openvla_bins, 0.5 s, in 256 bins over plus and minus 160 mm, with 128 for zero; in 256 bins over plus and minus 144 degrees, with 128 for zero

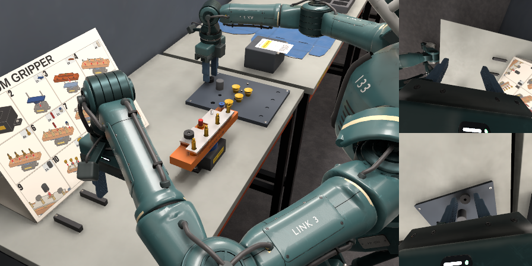R 35 -189 1377, 1 80 60, 54 -51 67, 38. L -134 113 730, -2 81 59, -88 -30 38, 76. Base. Camera 699, 0 -80 -60

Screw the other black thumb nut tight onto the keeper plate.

128 133 132 128 128 128 89 128 128 128 128 128 128 176 128 128 128
